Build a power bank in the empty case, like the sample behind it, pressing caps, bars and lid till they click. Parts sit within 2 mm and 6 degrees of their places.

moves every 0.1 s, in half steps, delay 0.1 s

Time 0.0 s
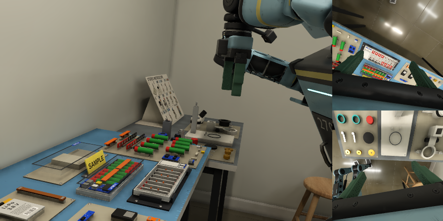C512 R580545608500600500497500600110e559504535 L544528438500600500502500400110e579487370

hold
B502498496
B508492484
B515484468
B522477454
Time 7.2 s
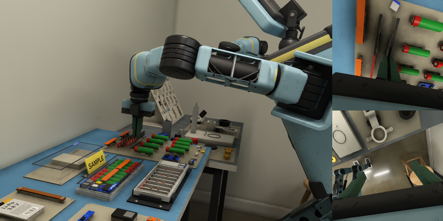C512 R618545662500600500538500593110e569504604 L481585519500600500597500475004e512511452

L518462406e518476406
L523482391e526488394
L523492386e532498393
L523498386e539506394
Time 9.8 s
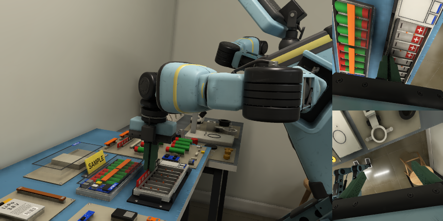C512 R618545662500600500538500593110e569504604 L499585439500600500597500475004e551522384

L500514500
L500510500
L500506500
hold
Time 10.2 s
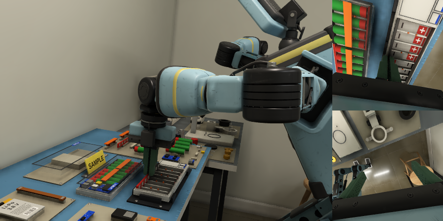C512 R618545662500600501538500593110e569504604 L499587439500600500597500475004e551522384

L500502500
hold
hold
L500498500500500500510
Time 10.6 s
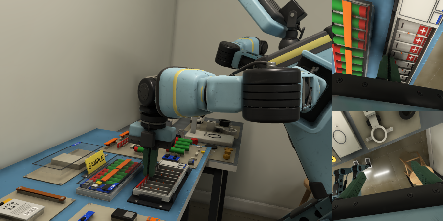C512 R618545662500600501538500593110e569504604 L499588439500600500597500475004e551522384

hold
L500500500
hold
L500498500
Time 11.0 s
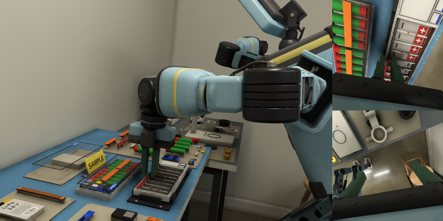C512 R618545662500600501538500593110e569504604 L499588439500600500597500475014e551522384

L500484500
L497468508
L488464536
L479468569500500500503
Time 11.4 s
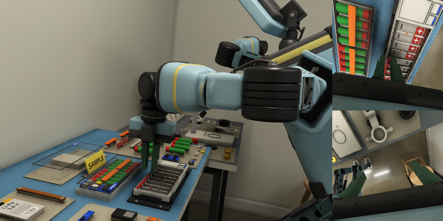C512 R618545662500600501538499593110e569504604 L498583441500600501597500475014e551522384

L473480594
L469494606e420458576
L467500610
L465500611
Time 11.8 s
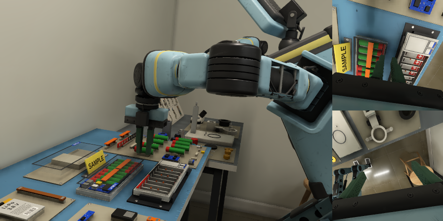C512 R618545662500600501538499593110e569504604 L492580462500600500597500475017e536514396

L467502612
L467500612
L467500610
L467500610e460490604
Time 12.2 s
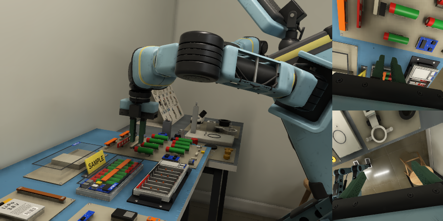C512 R618545662500600501538499593110e569504604 L484580486500600500597500475017e521510418

L469500605
L471500599499500503500
L474500587
L477500574
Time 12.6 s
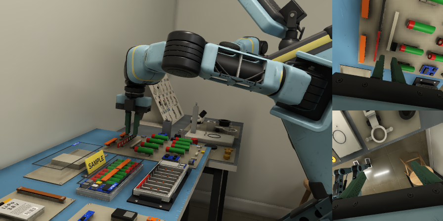C512 R618545662500600501538499593110e569504604 L477580509500600499597500475017e514509441

L481506559
L486512546
L491516528
L497518512
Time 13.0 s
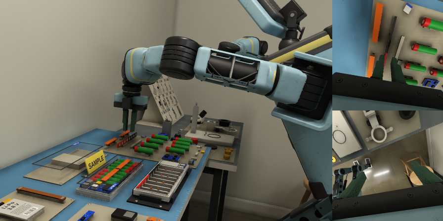C512 R618545662500600501538499593110e569504604 L473581521500600500597500475017e512512456

L498516501
L497508499
hold
L500502500
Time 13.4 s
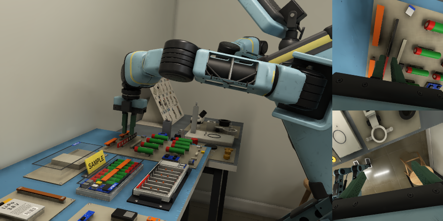C512 R618545662500600501538499593110e569504604 L473584522499600500597501475017e512514458

hold
hold
L500508500
L500516500
